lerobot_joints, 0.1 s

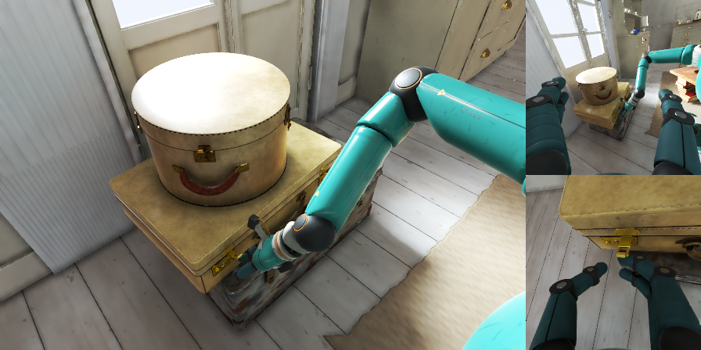R joints 126 54 -112 114 20 -49 -153, 598 -33 373, 55 32 -77, 23 -95 -23, 16, tips 0 -17 145, 12 16 147, -12 16 147. L joints 32 62 77 127 -44 74 -120, 400 306 846, 48 -88 -7, -87 -45 -21, 126, tips 0 75 145, 12 -74 147, -12 -74 147. Torso joints 71. Camera 260 187 1019, 55 -48 -68, -67 -74 -3
{"right_j1.pos": 126.0, "right_j2.pos": 54.0, "right_j3.pos": -112.3, "right_j4.pos": 114.3, "right_j5.pos": 20.0, "right_j6.pos": -49.5, "right_j7.pos": -152.6, "right_grip.pos": 13, "right_thumb_x.pos": 0.0, "right_thumb_y.pos": -17.2, "right_thumb_z.pos": 145.2, "right_index_x.pos": 11.5, "right_index_y.pos": 16.3, "right_index_z.pos": 146.7, "right_middle_x.pos": -11.5, "right_middle_y.pos": 15.6, "right_middle_z.pos": 146.6, "left_j1.pos": 31.7, "left_j2.pos": 62.2, "left_j3.pos": 76.6, "left_j4.pos": 127.3, "left_j5.pos": -44.3, "left_j6.pos": 73.8, "left_j7.pos": -119.9, "left_grip.pos": 100, "left_thumb_x.pos": 0.0, "left_thumb_y.pos": 75.2, "left_thumb_z.pos": 145.4, "left_index_x.pos": 11.5, "left_index_y.pos": -74.1, "left_index_z.pos": 146.5, "left_middle_x.pos": -11.5, "left_middle_y.pos": -74.1, "left_middle_z.pos": 146.5, "t1.pos": 70.8}

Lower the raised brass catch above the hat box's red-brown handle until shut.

{"right_j1.pos": 125.3, "right_j2.pos": 54.5, "right_j3.pos": -112.3, "right_j4.pos": 116.6, "right_j5.pos": 18.7, "right_j6.pos": -51.4, "right_j7.pos": -151.7, "right_grip.pos": 13, "right_thumb_x.pos": 0.0, "right_thumb_y.pos": -17.1, "right_thumb_z.pos": 145.0, "right_index_x.pos": 11.5, "right_index_y.pos": 16.5, "right_index_z.pos": 146.7, "right_middle_x.pos": -11.5, "right_middle_y.pos": 16.3, "right_middle_z.pos": 146.5, "left_j1.pos": 31.7, "left_j2.pos": 62.2, "left_j3.pos": 76.6, "left_j4.pos": 127.3, "left_j5.pos": -44.3, "left_j6.pos": 73.8, "left_j7.pos": -119.9, "left_grip.pos": 100, "left_thumb_x.pos": 0.0, "left_thumb_y.pos": 75.2, "left_thumb_z.pos": 145.4, "left_index_x.pos": 11.5, "left_index_y.pos": -74.1, "left_index_z.pos": 146.5, "left_middle_x.pos": -11.5, "left_middle_y.pos": -74.1, "left_middle_z.pos": 146.5, "t1.pos": 70.8}
